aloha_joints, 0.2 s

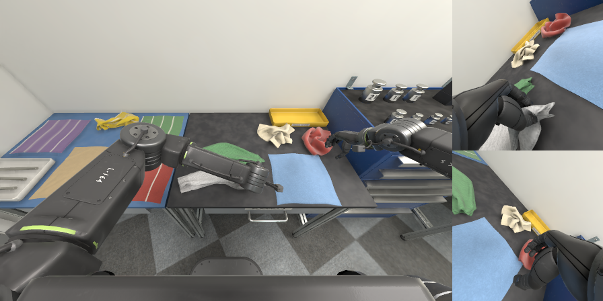R joints 110 85 -122 106 -102 42 -164, 496 -409 953, 0 0 -100, 98 18 0, 44, tips 13 11 104, 18 67 105, 3 68 105, -11 68 102, -23 70 92. L joints 79 3 -109 102 35 -75 101, 430 -122 855, 0 -4 -100, -97 24 -1, 1, tips 12 -27 105, 21 -41 105, 5 -42 105, -8 -35 48, -18 -35 43. Torso joints 730. Base. Head 0 50. Camera 130 -3 1395, 64 0 -77, 0 -100 0
[1.375, 0.054, -1.904, 1.776, 0.608, -1.301, 1.762, 0.02, 0.012, -0.027, 0.105, 0.021, -0.041, 0.105, 0.005, -0.042, 0.105, -0.008, -0.035, 0.048, -0.018, -0.035, 0.043, 1.916, 1.480, -2.126, 1.858, -1.778, 0.727, -2.855, 0.55, 0.013, 0.011, 0.104, 0.018, 0.067, 0.105, 0.003, 0.068, 0.105, -0.011, 0.068, 0.102, -0.023, 0.070, 0.092, 0.730, 0.000, 0.000, 0.000, -0.001, 0.874]

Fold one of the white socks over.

[1.398, 0.179, -1.866, 1.864, 0.614, -1.227, 1.773, 0.00, 0.014, -0.045, 0.099, 0.018, -0.035, 0.103, 0.005, -0.035, 0.102, -0.008, -0.036, 0.047, -0.018, -0.035, 0.042, 1.916, 1.480, -2.126, 1.859, -1.779, 0.727, -2.853, 0.55, 0.013, 0.011, 0.104, 0.018, 0.068, 0.105, 0.003, 0.068, 0.105, -0.011, 0.069, 0.102, -0.023, 0.071, 0.092, 0.730, 0.000, 0.000, 0.000, 0.001, 0.874]
